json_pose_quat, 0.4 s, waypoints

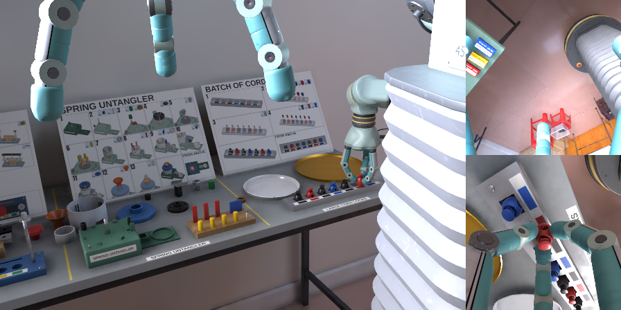R 41 -513 48, 0 0 -100, 66 75 0, 16, tips 0 -15 147, 15 8 147, -14 8 147. L 538 260 496, 0 0 -100, 0 -100 0, 142, tips 0 82 147, 71 -41 147, -71 -41 147. Base. Camera 536 581 553, -12 -93 -34, -99 15 -5
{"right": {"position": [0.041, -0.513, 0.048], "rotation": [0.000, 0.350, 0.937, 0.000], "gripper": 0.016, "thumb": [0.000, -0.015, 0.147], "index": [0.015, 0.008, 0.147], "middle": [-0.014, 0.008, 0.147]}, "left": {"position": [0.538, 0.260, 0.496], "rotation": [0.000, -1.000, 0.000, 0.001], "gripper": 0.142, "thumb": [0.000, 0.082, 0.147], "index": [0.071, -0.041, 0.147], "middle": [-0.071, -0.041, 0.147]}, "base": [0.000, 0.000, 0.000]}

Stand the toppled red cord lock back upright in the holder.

{"right": {"position": [0.043, -0.519, 0.069], "rotation": [-0.001, 0.494, 0.870, 0.000], "gripper": 0.002, "thumb": [0.000, -0.011, 0.145], "index": [0.010, 0.006, 0.144], "middle": [-0.010, 0.006, 0.144]}, "left": {"position": [0.538, 0.261, 0.497]}}
